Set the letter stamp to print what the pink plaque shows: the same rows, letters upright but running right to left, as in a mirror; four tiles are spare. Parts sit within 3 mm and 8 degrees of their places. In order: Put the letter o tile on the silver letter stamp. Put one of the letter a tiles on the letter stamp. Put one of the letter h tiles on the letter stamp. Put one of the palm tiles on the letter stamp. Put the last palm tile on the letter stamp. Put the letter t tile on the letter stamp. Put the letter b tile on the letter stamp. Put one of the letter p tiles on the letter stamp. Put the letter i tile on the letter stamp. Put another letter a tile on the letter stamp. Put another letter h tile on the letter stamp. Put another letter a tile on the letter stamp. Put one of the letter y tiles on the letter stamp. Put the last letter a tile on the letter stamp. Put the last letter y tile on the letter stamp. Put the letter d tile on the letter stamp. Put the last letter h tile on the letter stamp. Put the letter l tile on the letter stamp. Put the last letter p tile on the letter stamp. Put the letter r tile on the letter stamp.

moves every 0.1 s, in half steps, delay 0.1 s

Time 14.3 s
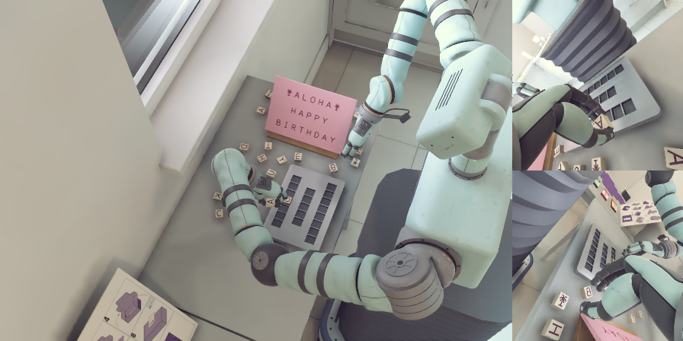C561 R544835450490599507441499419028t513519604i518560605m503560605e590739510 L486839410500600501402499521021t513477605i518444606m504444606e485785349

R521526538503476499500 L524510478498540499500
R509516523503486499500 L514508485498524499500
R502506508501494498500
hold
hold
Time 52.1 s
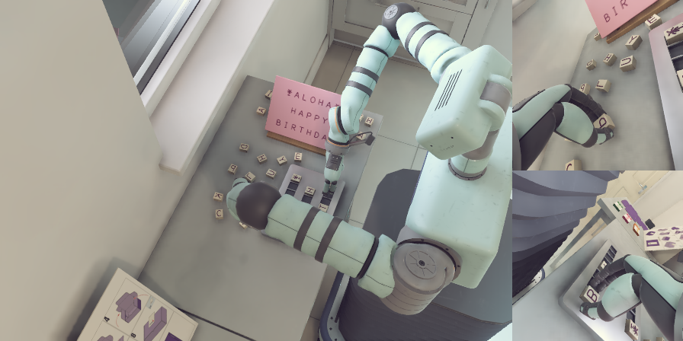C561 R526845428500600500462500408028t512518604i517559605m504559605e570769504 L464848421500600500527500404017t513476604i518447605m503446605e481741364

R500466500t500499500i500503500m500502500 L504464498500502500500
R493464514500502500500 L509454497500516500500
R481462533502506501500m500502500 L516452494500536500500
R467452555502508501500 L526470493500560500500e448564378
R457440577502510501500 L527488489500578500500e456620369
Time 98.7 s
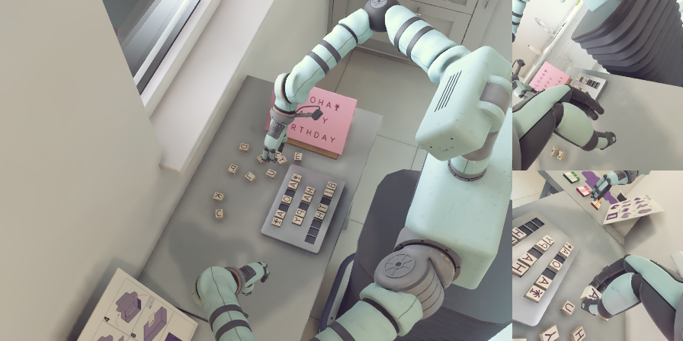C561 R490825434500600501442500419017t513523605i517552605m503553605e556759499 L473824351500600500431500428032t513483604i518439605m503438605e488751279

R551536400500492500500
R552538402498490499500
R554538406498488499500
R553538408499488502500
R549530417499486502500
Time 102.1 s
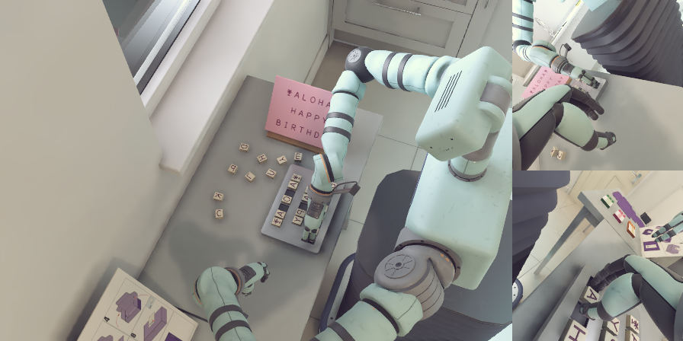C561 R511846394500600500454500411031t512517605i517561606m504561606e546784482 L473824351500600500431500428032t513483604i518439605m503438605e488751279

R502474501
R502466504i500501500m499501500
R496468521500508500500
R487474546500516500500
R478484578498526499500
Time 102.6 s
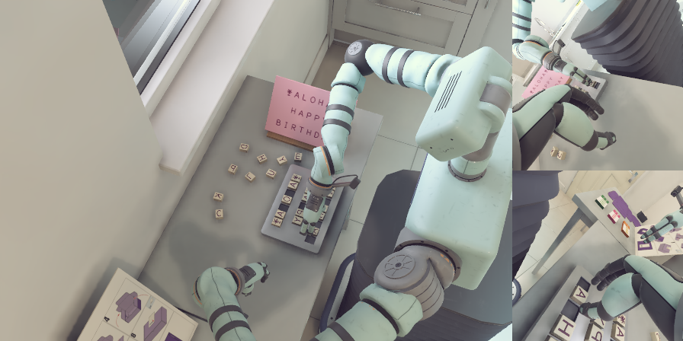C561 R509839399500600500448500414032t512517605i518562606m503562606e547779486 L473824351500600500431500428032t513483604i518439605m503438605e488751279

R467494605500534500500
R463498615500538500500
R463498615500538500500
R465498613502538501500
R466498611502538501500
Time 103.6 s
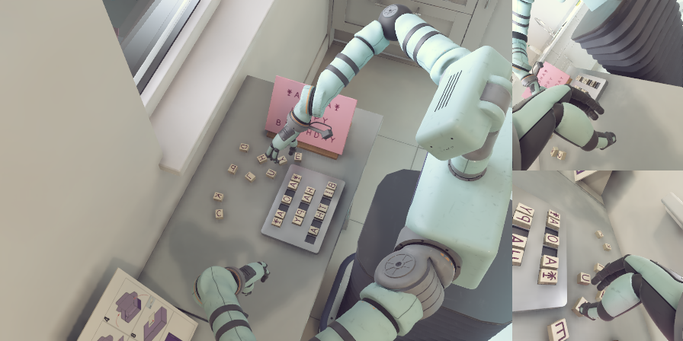C561 R492839451500600500409500458032t512517605i518562606m503562606e568770503 L473824351500600500431500428032t513483604i518439605m503438605e488751279

hold
hold
R503498499
R502502501
R502522501
R502542501
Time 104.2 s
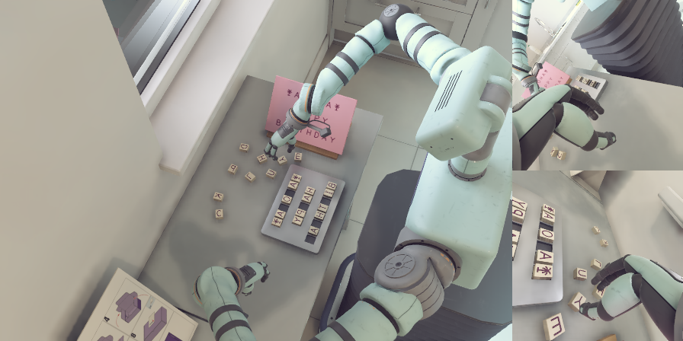C561 R492840451500600500409500458032t512517605i518562606m503562606e568771502 L473824351500600500431500428032t513483604i518439605m503438605e488751279

R501542503
R500532500t500504500i500496500m500496500
R503518499t500506500i500494500m500494500
R503510499t500506500i500493500
Rt500505500i500493500m500494500
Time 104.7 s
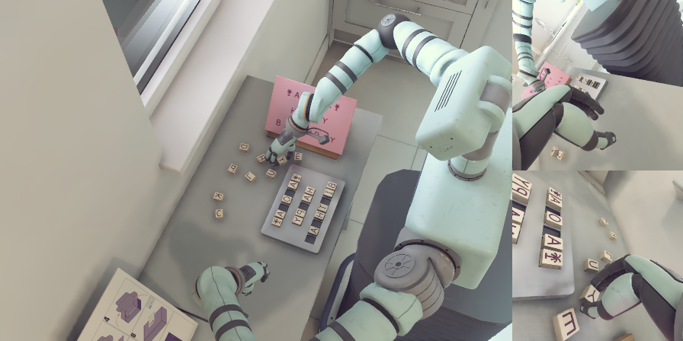C561 R492849451500600500409500458024t512521605i517558606m503558606e568776500 L473824351500600500431500428032t513483604i518439605m503438605e488751279

Rt500501499i500498499m500499499
Rt501504499i500497499m501499499
Rt501505498
R503492499t501506499i500497499m500498500
R503484499
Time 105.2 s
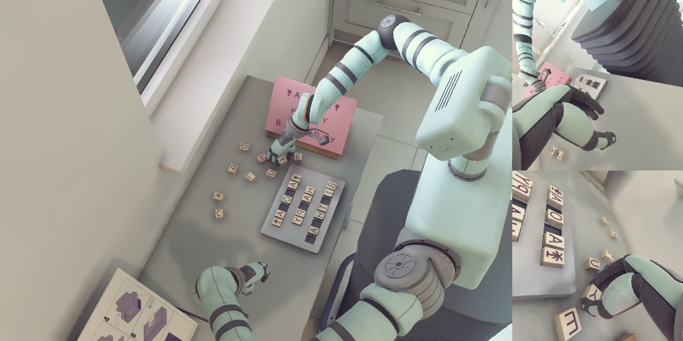C561 R492849451500600500409500458021t513522604i518555606m504556605e568776500 L473824351500600500431500428032t513483604i518439605m503438605e488751279

R503474499
R502464497500498500500
R505454484500484500500
R510452470500468500500
R517468449500446500500
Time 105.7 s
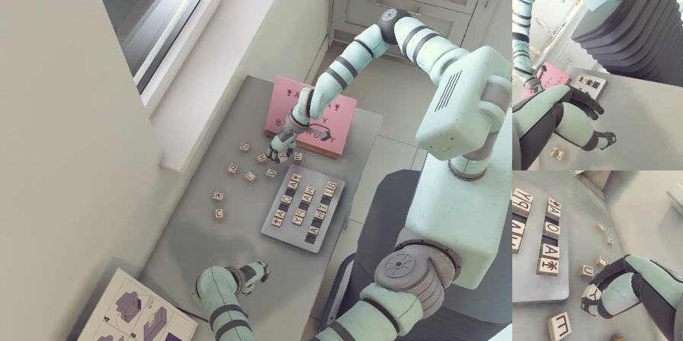C561 R492841449500600500413500451021t513522605i518555605m503556606e566768502 L473824351500600500431500428032t513483604i518439605m503438605e488751279

R520488432500428500500
R522496426498422499500
R522496426498420499500
R522496426500418500500
R523498424500418500500
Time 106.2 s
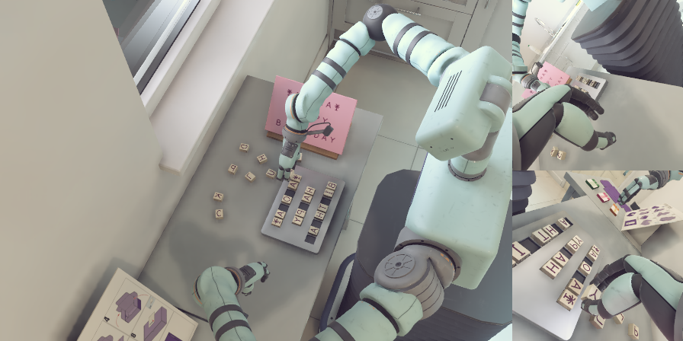C561 R498838430500600501465501406021t513522605i518555605m503556606e553767496 L473824351500600500431500428032t513483604i518439605m503438605e488751279

R523496424498420499500
R523496424498420499500
R522498426500420500500
R522498426500420500500
R522498426500422500500
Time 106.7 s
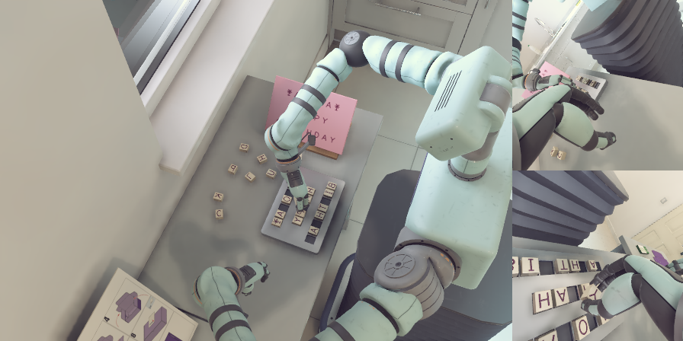C561 R503838409500600500541500409021t513522605i518555605m503556606e537773478 L473824351500600500431500428032t513483604i518439605m503438605e488751279

R523498429502424501500
R522500438502430501500
R519506448500442500500
R515508462500458500500e478500435
R509508475500472500500
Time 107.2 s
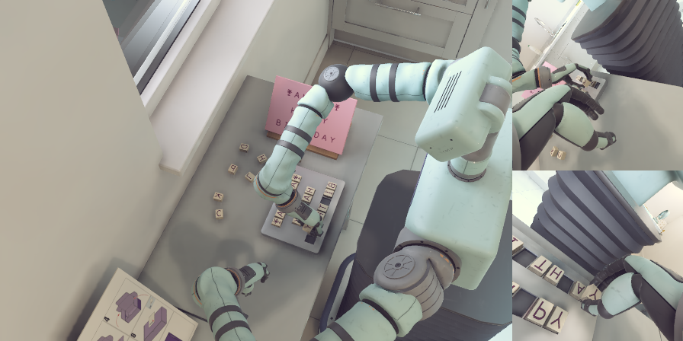C561 R508840392500600500588500452021t513522605i518555605m503556606e526774455 L473824351500600500431500428032t513483604i518439605m503438605e488751279

R505504489
R504500498499498502500
hold
hold
R502510501500498500500
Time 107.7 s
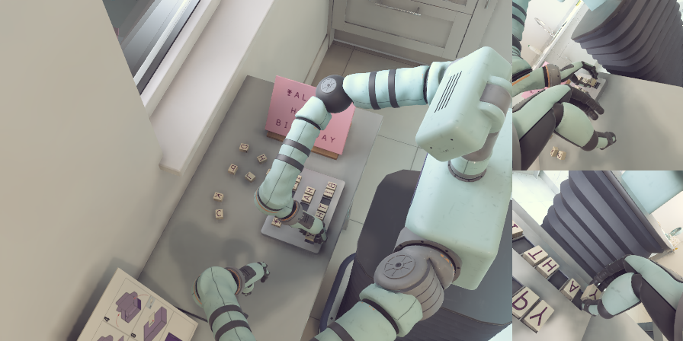C561 R509841390500600500592500460021t513522605i518555605m503556606e525774453 L473824351500600500431500428032t513483604i518439605m503438605e488751279

R502522501
R503522502500498500500
R503516502
hold
R502500501t500504499
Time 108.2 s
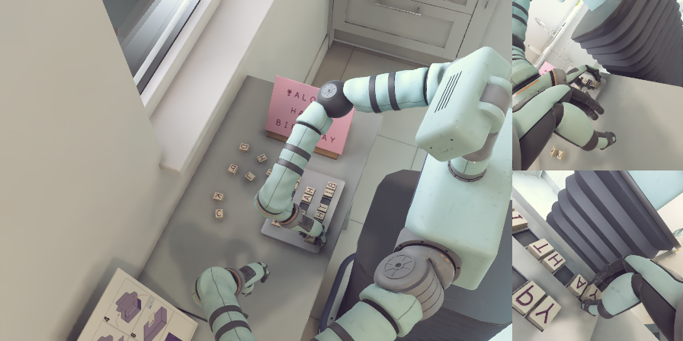C561 R509846390500600500592500462021t513522605i518555605m503556606e526778451 L473824351500600500431500428032t513483604i518439605m503438605e488751279

Rt500501500i500499500m500499500
Rt500499500i500501500m500501500
Rt500499500i500502500m500502500
Rt500498500i500502500m500503500
Rt500497500i500503500m500503500
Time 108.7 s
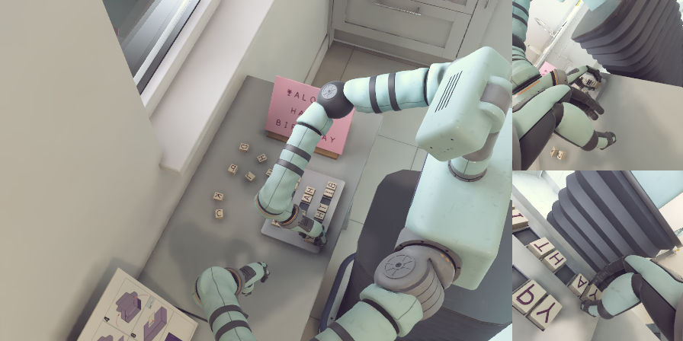C561 R509846390500600500592500461024t513521605i518557605m503557605e526778451 L473824351500600500431500428032t513483604i518439605m503438605e488751279

Rt500495500i500504500m500506500
Rt500495500
Rt500495500m500504500
hold
hold
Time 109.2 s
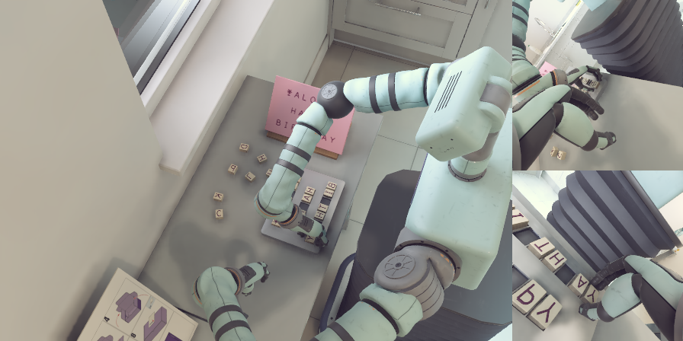C561 R509846390500600500592500461035t513515604i518561605m503563605e526778451 L473824351500600500431500428032t513483604i518439605m503438605e488751279

Rt500501500i500501500m501501500
Rm501500500
R504492501
R504486501m500499500
R502474501t500501500
R501466503500502500500m499499500
R495468516500516500500
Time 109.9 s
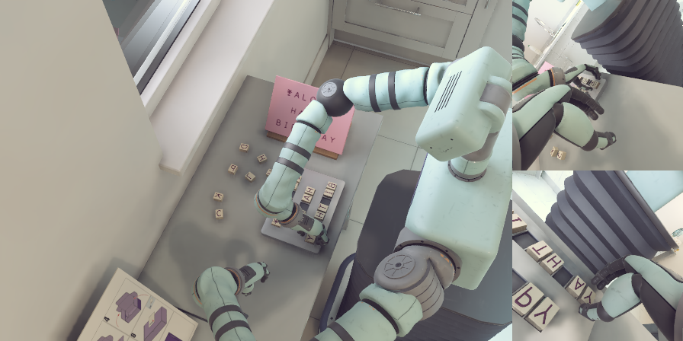C561 R509842390500600500592500461033t513516604i518562605m504563605e525775452 L473824351500600500431500428032t513483604i518439605m503438605e488751279

R486474529500534500500m500499500
R474484547500558500500
R465494565500576500500
R461498570500582500500e539494583
R460496572500584500500e543490576
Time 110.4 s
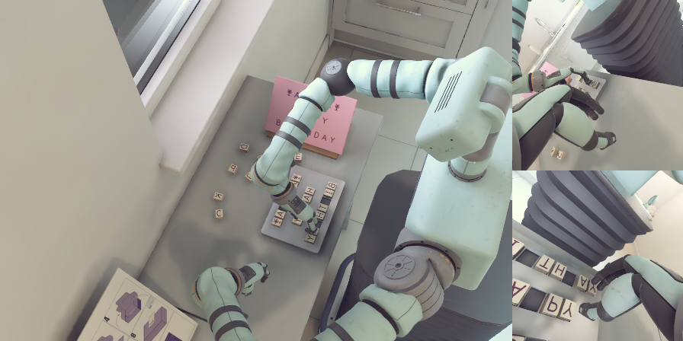C561 R501838402500600500562500422033t513517604i518562605m504562605e532773471 L473824351500600500431500428032t513483604i518439605m503438605e488751279

R461498570500584500500e547492571
R460498569499584502500e545490563
R460498569499584502500
R461496570500582500500
R461498570500582500500
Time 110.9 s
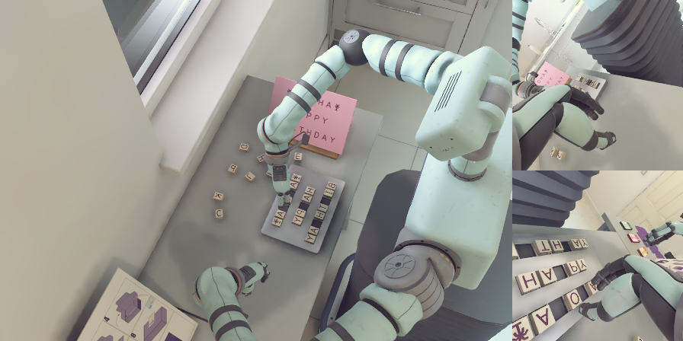C561 R490838421500600500486500401033t513517605i518562605m504562605e545769488 L473824351500600500431500428032t513483604i518439605m503438605e488751279

R460496569501584503500
R460496569501584503500
R460496569500584500500
R461498568500584500500
R460498569502584501500
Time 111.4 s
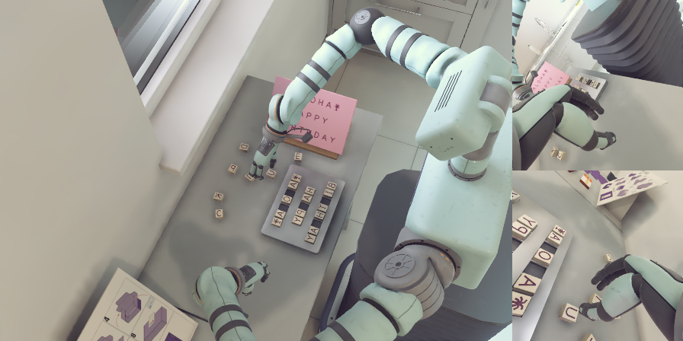C561 R478838441501600500419501442033t513517604i518562605m504562605e549762494 L473824351500600500431500428032t513483604i518439605m503438605e488751279

R460496569502586501500
R460498569502584501500
R465500561502574501500
R471500552502564501500
R479500536502548501500
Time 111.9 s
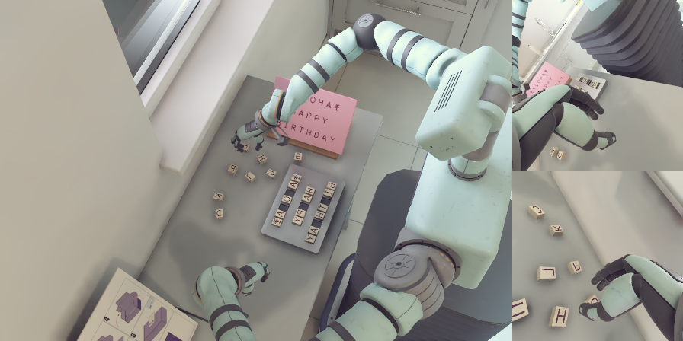C561 R467838459501600499401501513033t513517604i518562605m504562605e550769492 L473824351500600500431500428032t513483604i518439605m503438605e488751279

R487500523503530499500
R495498511503514499500
R499496504502504501500
hold
R503498499
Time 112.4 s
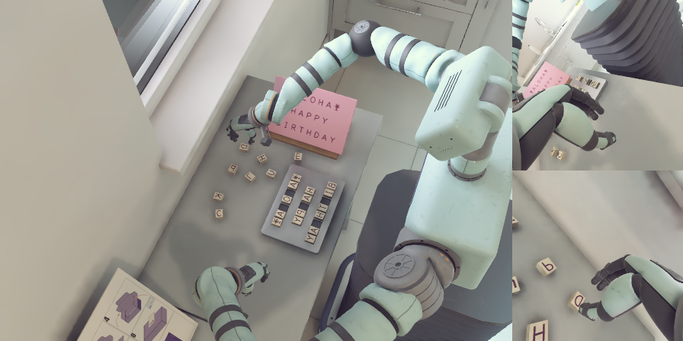C561 R464838463500600500405500532033t513517604i518562605m504562605e548770491 L473824351500600500431500428032t513483604i518439605m503438605e488751279

hold
hold
R503522499500498500500
R502546501500496500500
R502544501500496500500
R503530502t500503500i500497500m500497500
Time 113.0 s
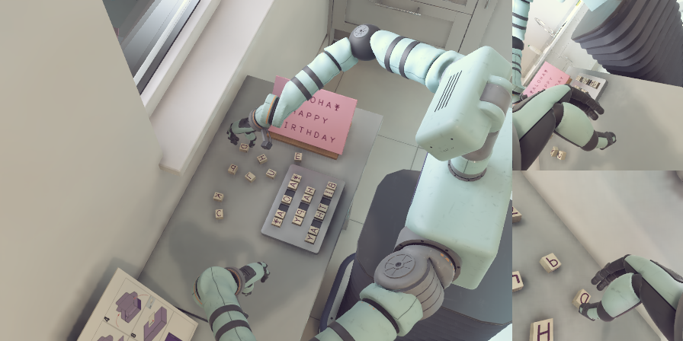C561 R464845463500600500405500531033t513517604i518562605m504562605e548775489 L473824351500600500431500428032t513483604i518439605m503438605e488751279

R502518501t500505500i500495500m500495500
R503510499t500505500i500495500m500495500
Rt500505500i500495500m500495500
Rt500504500i500495500m500495500
Rt500501500i500499500m500499500
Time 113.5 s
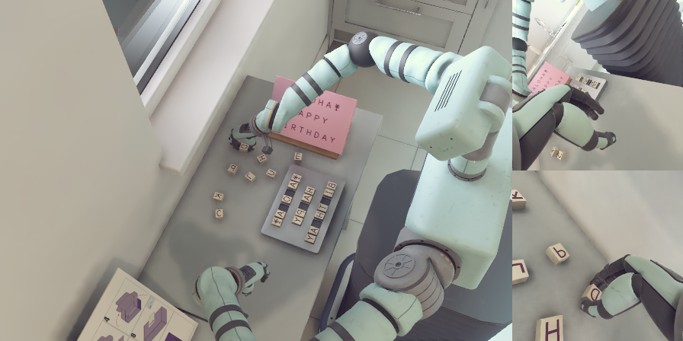C561 R464850463500600500405500530022t513522605i518556606m504556606e548777488 L473824351500600500431500428032t513483604i518439605m503438605e488751279

Rt500504499i500498499m500500499
R502492501
R502484501t500506498i500496499m500497499
R503474499t500505499e497482505
R507464497
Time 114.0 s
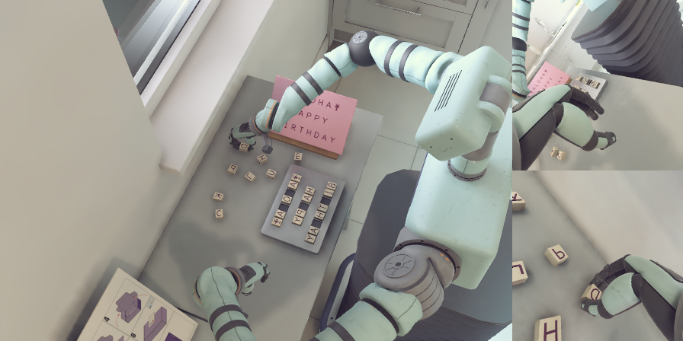C561 R464848463500600500405500530021t513522604i518555605m504556605e548775489 L473824351500600500431500428032t513483604i518439605m503438605e488751279

R518454480
R535452458500502500500
R558468430500504500500
R576486406500504500500e501512496
R582496396500506500500e494522484
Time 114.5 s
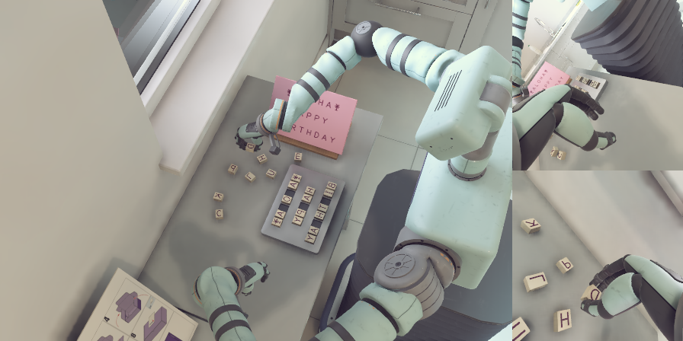C561 R476838449500600500405500532021t513522605i518555605m504555605e550772491 L473824351500600500431500428032t513483604i518439605m503438605e488751279

R582500393500506500500e488532475
R583500394499504497500
R584500393499504497500
R583498394500506500500
R582500396500506500500e479556434
